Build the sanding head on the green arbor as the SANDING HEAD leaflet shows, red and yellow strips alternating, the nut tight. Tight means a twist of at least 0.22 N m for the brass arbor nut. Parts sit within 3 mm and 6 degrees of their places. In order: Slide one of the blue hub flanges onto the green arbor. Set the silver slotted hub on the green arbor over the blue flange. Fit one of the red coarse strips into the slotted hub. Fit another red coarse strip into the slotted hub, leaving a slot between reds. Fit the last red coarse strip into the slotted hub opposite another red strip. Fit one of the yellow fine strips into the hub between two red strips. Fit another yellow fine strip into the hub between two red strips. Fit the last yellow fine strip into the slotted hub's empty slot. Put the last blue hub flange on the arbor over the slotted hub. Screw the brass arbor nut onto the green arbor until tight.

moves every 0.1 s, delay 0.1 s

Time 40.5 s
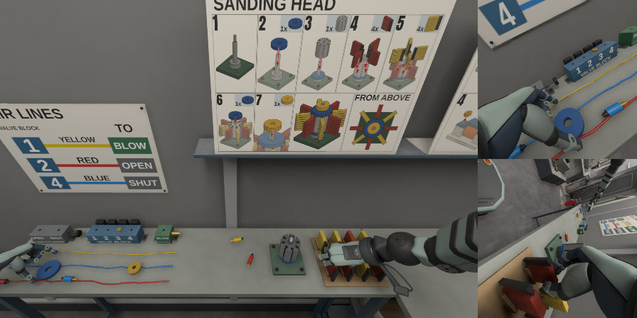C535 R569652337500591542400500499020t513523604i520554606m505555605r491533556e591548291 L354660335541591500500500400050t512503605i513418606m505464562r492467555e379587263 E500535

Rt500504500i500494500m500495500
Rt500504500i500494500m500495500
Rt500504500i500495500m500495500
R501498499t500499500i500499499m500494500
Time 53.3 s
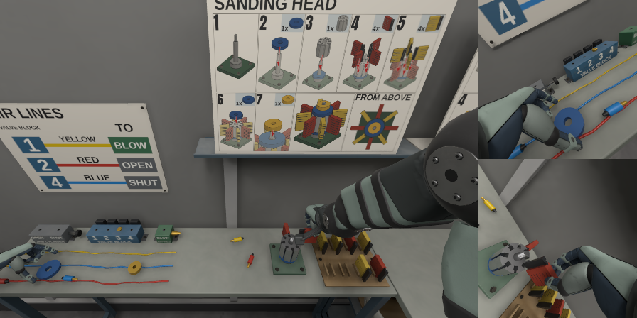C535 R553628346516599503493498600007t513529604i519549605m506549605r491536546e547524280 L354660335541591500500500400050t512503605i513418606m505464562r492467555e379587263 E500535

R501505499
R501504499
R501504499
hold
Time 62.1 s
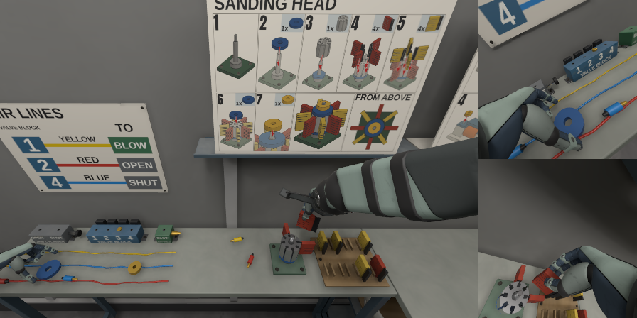C535 R545615349484598507542501591007t513528604i520548605m505548606r492536547e550519273 L354660335541591500500500400050t512503605i513418606m505464562r492467555e379587263 E500535

R466501494500476501500
R471506494500479501500
R478510495500484501500
R486516496500489500500
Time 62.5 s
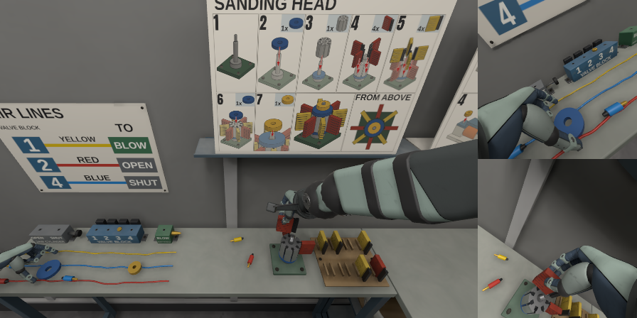C535 R530617346482598501509501600007t513528604i520548605m505548606r492536547e551519273 L354660335541591500500500400050t512503605i513418606m505464562r492467555e379587263 E500535

R493521497500494500500
R498521498
R501518499
R501510499
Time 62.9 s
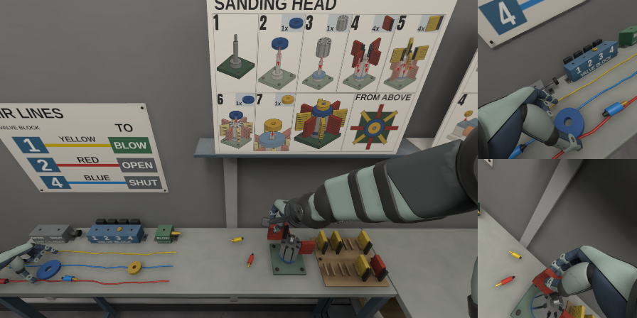C535 R526625345482598498498501600007t513528604i520548605m505548606r492536547e551523279 L354660335541591500500500400050t512503605i513418606m505464562r492467555e379587263 E500535

hold
hold
hold
hold
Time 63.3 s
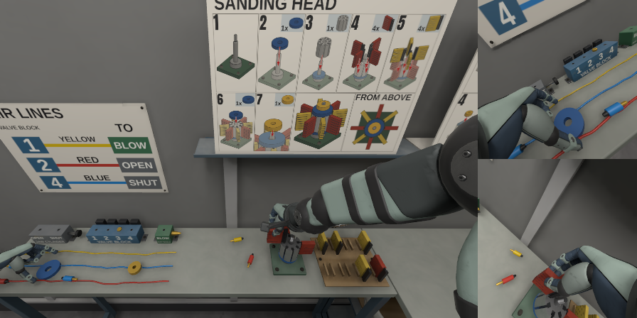C535 R526627345482598498498501600007t513528604i520548605m505548606r492536547e550524281 L354660335541591500500500400050t512503605i513418606m505464562r492467555e379587263 E500535

R502501499502498499500
R501503498504497499500
R501504498
R501504499501499500500
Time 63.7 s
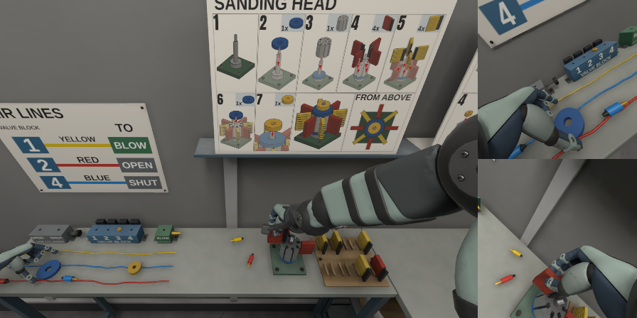C535 R526628345483599501496499600007t513528604i520548605m505548606r492536547e550524281 L354660335541591500500500400050t512503605i513418606m505464562r492467555e379587263 E500535

R501505499
R501505499
R501504499
R501503499
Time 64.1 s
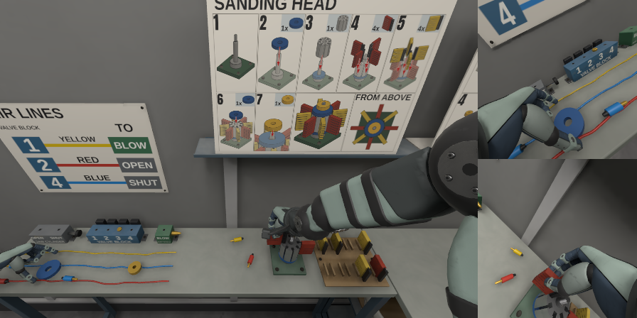C535 R526630345483599501495498600007t513528604i520548605m505548606r492536547e550526283 L354660335541591500500500400050t512503605i513418606m505464562r492467555e379587263 E500535

R501502499
hold
hold
hold
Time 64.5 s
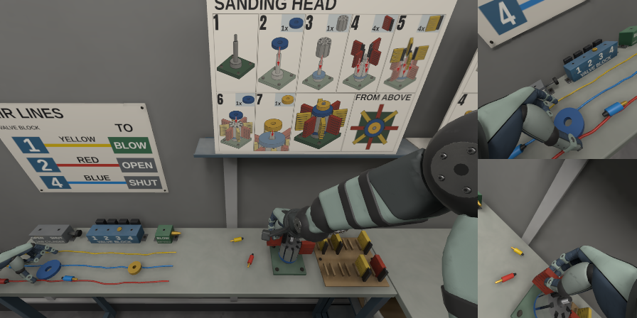C535 R526631345483599501495498600007t513528604i520548605m505548606r492536547e550526284 L354660335541591500500500400050t512503605i513418606m505464562r492467555e379587263 E500535

R501505499500500499500
R500510498
R500515499
R501517499
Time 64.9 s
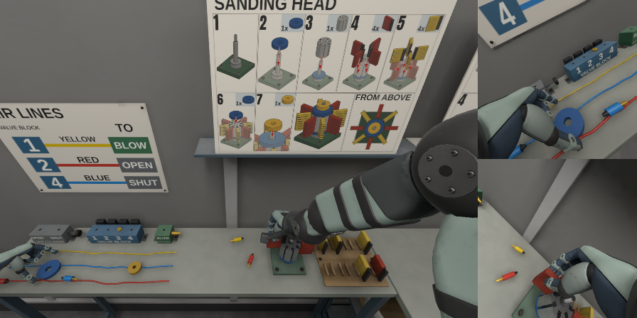C535 R526634345484599501495498600007t513528604i520548605m505548606r492536547e549527285 L354660335541591500500500400050t512503605i513418606m505464562r492467555e379587263 E500535

R502517499500500500500
R501515499
R501512499
R501508499
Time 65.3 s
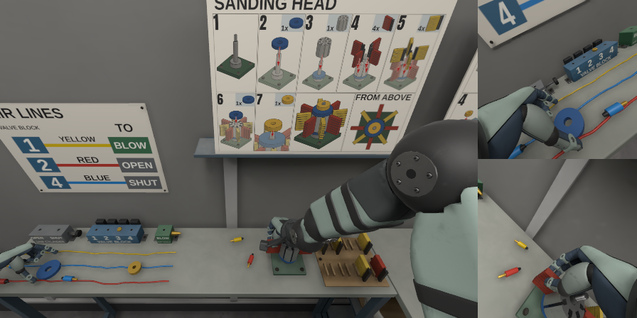C535 R526641345484599501495498600007t513528604i520548605m505548606r492536547e548532290 L354660335541591500500500400050t512503605i513418606m505464562r492467555e379587263 E500535

R501504499
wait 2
Rt501512496i499494498m500494497
R501499499t500504499i500498499m500498499
R501492499t500499500i500501500m500501500
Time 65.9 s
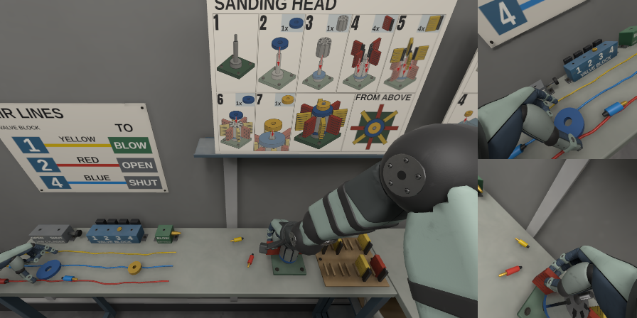C535 R526643345484599501495498600007t513528604i520548605m505548606r492536547e548534291 L354660335541591500500500400050t512503605i513418606m505464562r492467555e379587263 E500535

R501484499e497490490
R501476499i500501500m500501500
R502473498t500499500i500501500
R506473498500503500500t500497500i500503500m500503500
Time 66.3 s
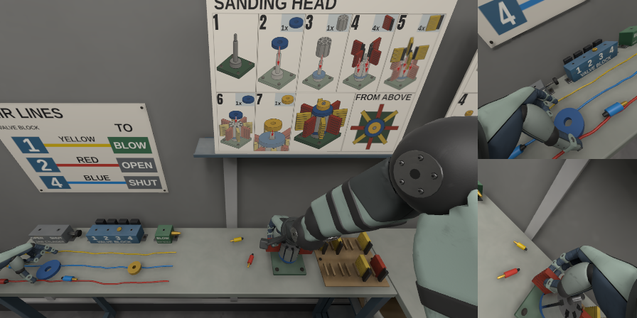C535 R526637345484599501495498600011t513526605i520550606m505549606r492536547e548530287 L354660335541591500500500400050t512503605i513418606m505464562r492467555e379587263 E500535

R511477498500506500500t500495500i500506500m500506500r500499502
R520483497500511500500t500497500i500505500m500505500r500498505
R528489496499516500500t500499500m500503499r500498505
R535495496499520501500t500501500r500499505
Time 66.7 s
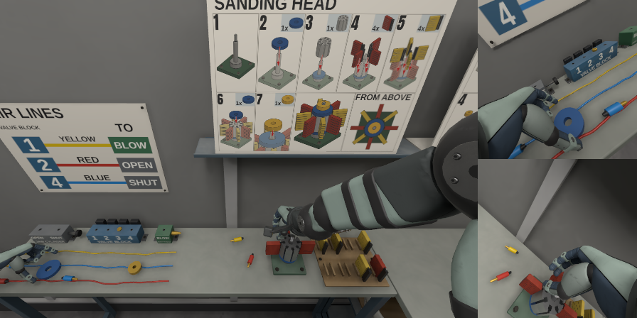C535 R529629345484599502501498600018t513523605i520554606m505554606r492535548e549524280 L354660335541591500500500400050t512503605i513418606m505464562r492467555e379587263 E500535

R540499495500523501500r500500504
R543500495500525500500
R542500494500525500500
R541501494500524500500
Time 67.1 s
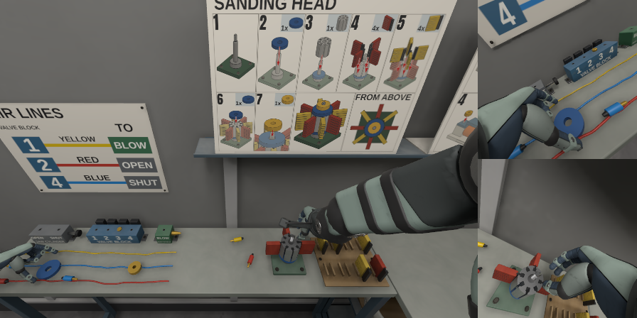C535 R546627343485599507536499593020t513523605i520556606m505555605r492534555e550522277 L354660335541591500500500400050t512503605i513418606m505464562r492467555e379587263 E500535

R541503494500524500500
R543506494499525500500
R543509495499525500500
R542511495500524500500
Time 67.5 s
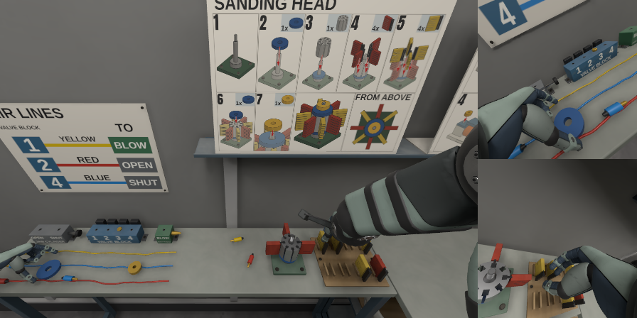C535 R564628342488599512567500574020t513523605i520556606m505555605r492534555e551523279 L354660335541591500500500400050t512503605i513418606m505464562r492467555e379587263 E500535

R541513494500524499500
R542513494500524499500
R541513495500524500500
R541513495500525500500
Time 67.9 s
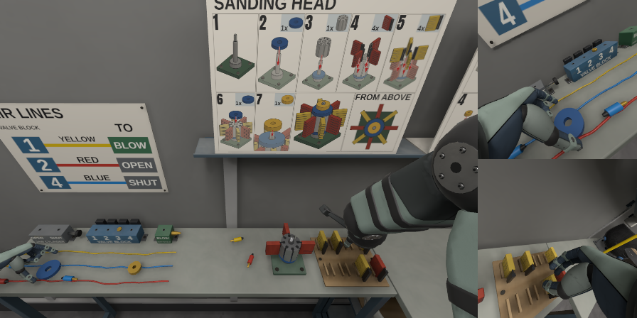C535 R579633340492599515587500550020t513523605i520556606m505555605r492534555e553527285 L354660335541591500500500400050t512503605i513418606m505464562r492467555e379587263 E500535

R541513494500524500500
R537514495500521500500
R530516496500517500500
R521516496500512500500
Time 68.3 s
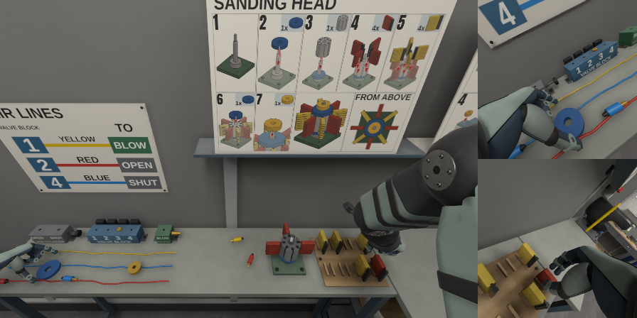C535 R598639338498599517599500513020t513523605i520556606m505555605r492534555e559534292 L354660335541591500500500400050t512503605i513418606m505464562r492467555e379587263 E500535

R513514497501508500500
R507509498
R502503499500501500500
hold
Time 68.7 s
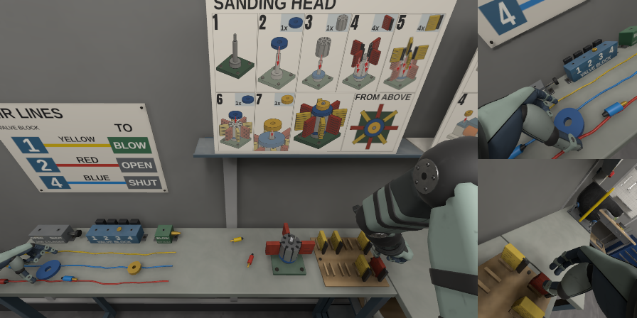C535 R604645337500598518600500500020t513523605i520556606m505555605r492534555e562540296 L354660335541591500500500400050t512503605i513418606m505464562r492467555e379587263 E500535

hold
hold
hold
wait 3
R501506499500501500500t500497500i500502500m500503500
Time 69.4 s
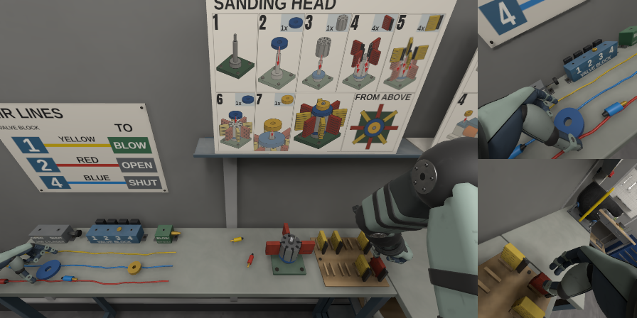C535 R604645337500598517600500500020t513523605i520556606m505555605r492534555e562540296 L354660335541591500500500400050t512503605i513418606m505464562r492467555e379587263 E500535

R501512498
R501515498t500498500
R501514499
R501509500
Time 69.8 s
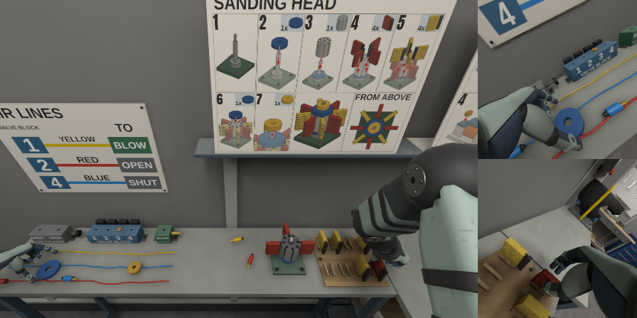C535 R604650337500599517600500499024t513521605i520557606m505558605r492534555e563543298 L354660335541591500500500400050t512503605i513418606m505464562r492467555e379587263 E500535

R501503499
hold
hold
Rt500503500i500497500m500499500
Rt500506500i500494500m500495500
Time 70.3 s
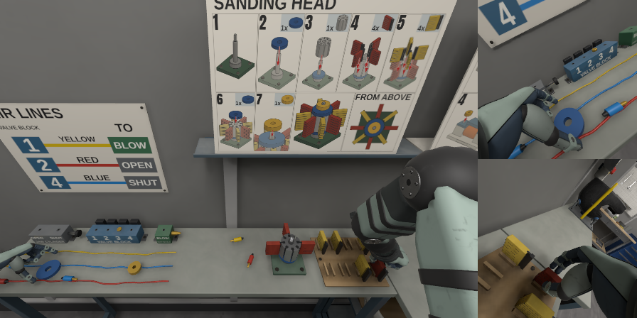C535 R604651337500599517600500499024t513521605i520557606m505558605r492534555e563545299 L354660335541591500500500400050t512503605i513418606m505464562r492467555e379587263 E500535

Rt500506500i500494500
Rt500505500i500494500m500495500
Rt500505500i500494500m500495500
Rt500505500i500493500m500495500
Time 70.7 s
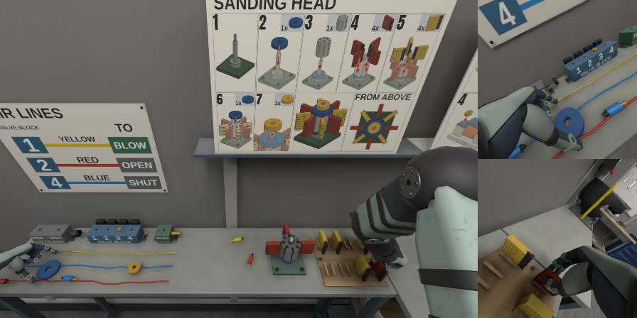C535 R604651337500599517600500499013t513527605i520551606m505553605r492534555e563545299 L354660335541591500500500400050t512503605i513418606m505464562r492467555e379587263 E500535

Rt500500499i499498499m500495500
R501498499t500504499i499496499m500499500
R501489499t501511496i498494497m500497498r500500499
R500478499t502518494i498492497m500496497r500500497
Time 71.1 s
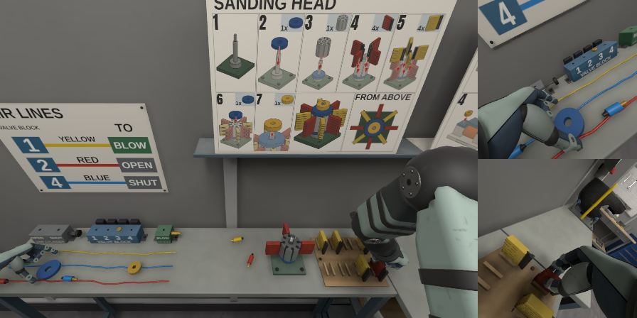C535 R604651337500599517600500499010t512527605i520548606m505549606r492534555e563544299 L354660335541591500500500400050t512503605i513418606m505464562r492467555e379587263 E500535

R499469499500499500500t502519494i498491497m500494497
R498465499500497500500t502517494
R496467499500493500500i498490496r500500498
R493473499500488500500m499493496r500500498
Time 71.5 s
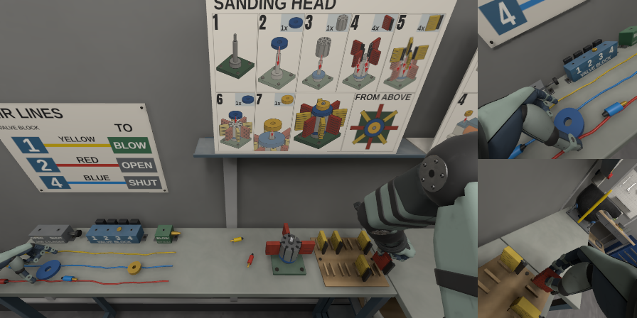C535 R603639337500599517600500501007t512530604i520548606m506550605r492534552e562536293 L354660335541591500500500400050t512503605i513418606m505464562r492467555e379587263 E500535

R489483498500482500500
R486489498500478500500t503516494r500500498
R484492498501476500500
R483494498501475501500
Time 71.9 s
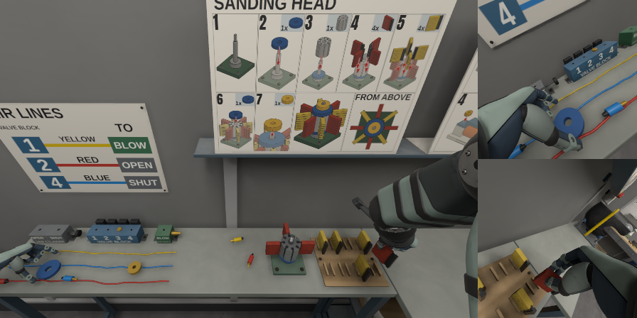C535 R599631337496599516597500525007t512529604i520548606m505550605r492534550e561528285 L354660335541591500500500400050t512503605i513418606m505464562r492467555e379587263 E500535

R483494498500474501500m500493497r500501498
R484494498500474500500
R484494498500475500500
R483494498500475501500
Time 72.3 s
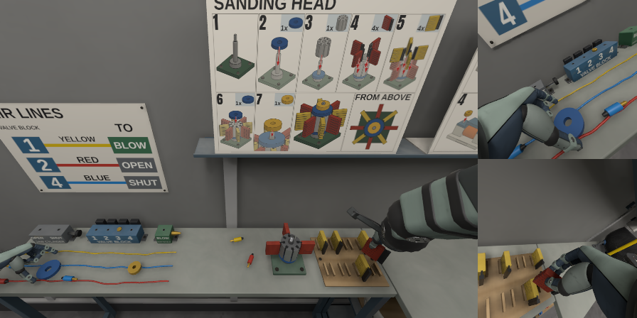C535 R592629336491599514583500555007t512529604i520548606m505550605r492535548e565523278 L354660335541591500500500400050t512503605i513418606m505464562r492467555e379587263 E500535

R483495498500474501500r500501499
R484495498501474501500
R484496498500474501500
R483497498500474500500
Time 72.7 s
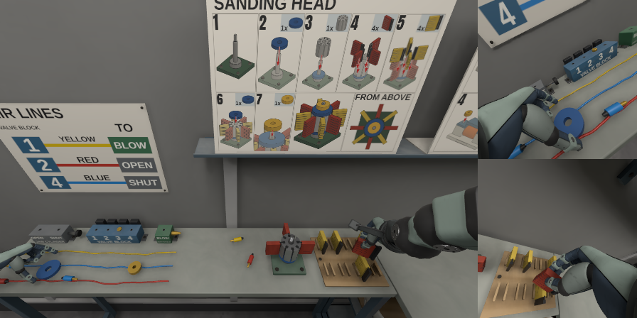C535 R583626336485598509553500585007t512529604i520548606m506550605r492536547e573521272 L354660335541591500500500400050t512503605i513418606m505464562r492467555e379587263 E500535

R483498498500475500500
R483499498500475500500
R483499498500475500500
R483500498500474501500
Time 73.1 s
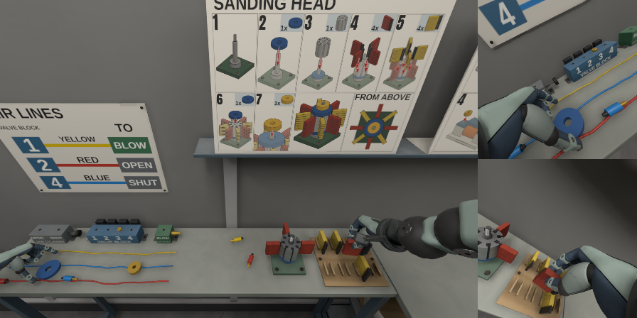C535 R575626335483599503519501598007t512529604i520548606m506550605r492536547e581522268 L354660335541591500500500400050t512503605i513418606m505464562r492467555e379587263 E500535

R483499498500474501500
R483500498500475501500
R482499498501475500500
R483499498501474500500
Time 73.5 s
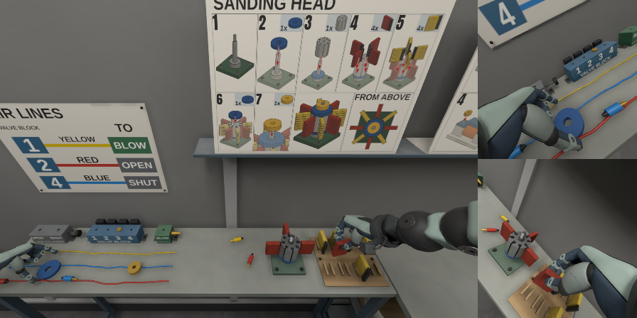C535 R567626334483598496481501598007t512529604i520548606m506550605r492536547e585524269 L354660335541591500500500400050t512503605i513418606m505464562r492467555e379587263 E500535

R483500498500474501500
R483500498500475501500
R483499498500475500500
R482499498500475500500
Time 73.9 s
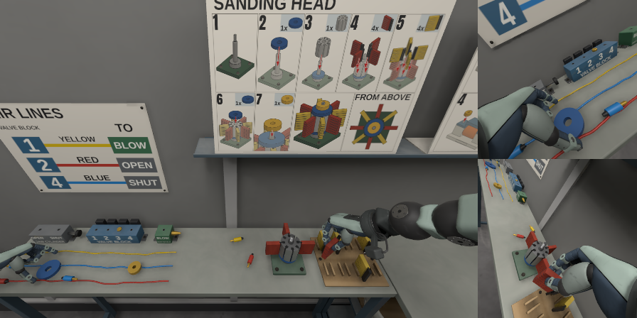C535 R560626334486598490446501584007t512529604i520548606m506550605r492536547e587527272 L354660335541591500500500400050t512503605i513418606m505464562r492467555e379587263 E500535

R482500498500475500500
R483500498500475500500
R483499498500474501500
R482499498500474501500
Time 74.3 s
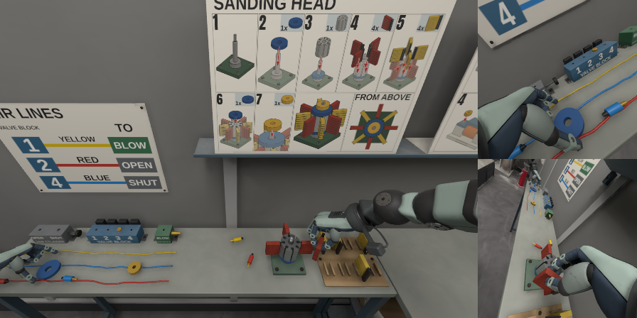C535 R552626333491598485419501559007t512529604i520548606m506550605r492536547e584530278 L354660335541591500500500400050t512503605i513418606m505464562r492467555e379587263 E500535

R483500498500475500500
R483500497500476500500
R483500497500477500500
R485502498500479500500
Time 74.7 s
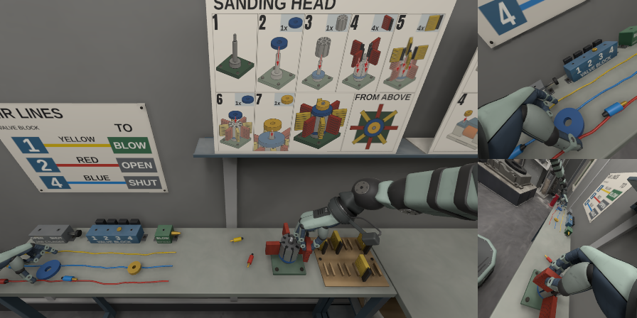C535 R544626332497598483403501525007t512529604i520548606m506550605r492536547e579533285 L354660335541591500500500400050t512503605i513418606m505464562r492467555e379587263 E500535

R490504498500484500500
R493505498500489501500
R497503498
R500501499500498500500
